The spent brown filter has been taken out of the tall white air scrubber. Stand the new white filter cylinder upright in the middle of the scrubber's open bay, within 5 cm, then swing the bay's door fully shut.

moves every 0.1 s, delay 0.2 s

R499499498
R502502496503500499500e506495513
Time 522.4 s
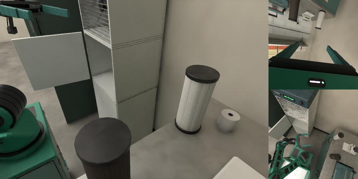C535 R434521385591508458541510591128e315494345

R508506491509501498500e503498511
R516511485516502498500e501499511
R524515480522503498500e507495509
R530517478527505497500e522484506
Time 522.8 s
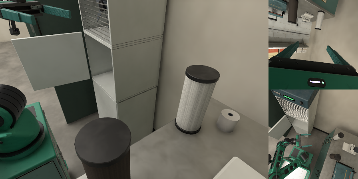C535 R437523382590510458542502591128e314494345

R533518478530506497500
R536518478531507498500
R536518480531508498500
R536518481531508498500
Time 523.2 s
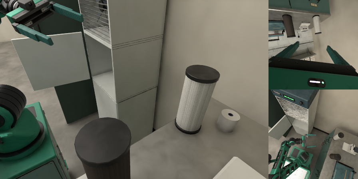C535 R452531373587525458549462578128e320490341

R535518481531509498500
R533518481530509497500
R535519482530509497500
R534518483530508497500
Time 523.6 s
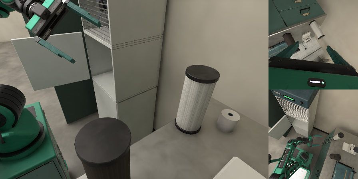C535 R465538366583540461556435551128e328486339

R534519482530508497500
R534519481531508497500
R533519482531507497500
R532518483531507496500
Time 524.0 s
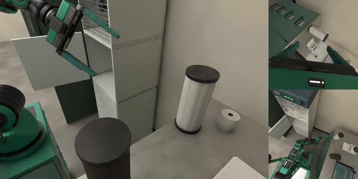C535 R480547359580552470557418511128e335482337

R531518483531507496500
R531517483531507496500
R531517482531508496500
R529516483531507496500
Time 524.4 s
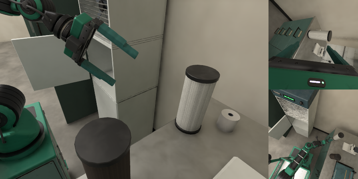C535 R494555352580558486552421468128e341480335

R529515483531507496500
R528514484531507496500
R527514486531507496500
R525513487531508495500
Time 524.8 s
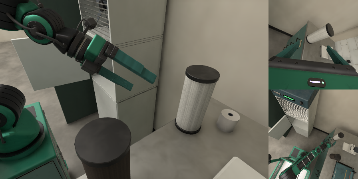C535 R506562346582557502542441431128e351477336

R524511489530508495500
R521509491529508495500
R516505494525507494500
R512503497520505495500
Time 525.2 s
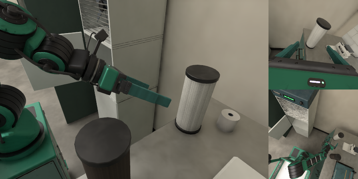C535 R517568341586548515530475408128e370473339

R508503498514503497500
R503501498508502498500
R500500499
R499498499501500499500
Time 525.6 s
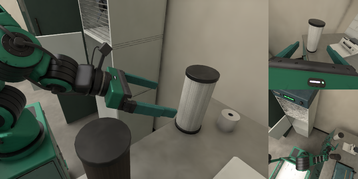C535 R522569340590539520522499402128e386472342

hold
hold
hold
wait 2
R498499498
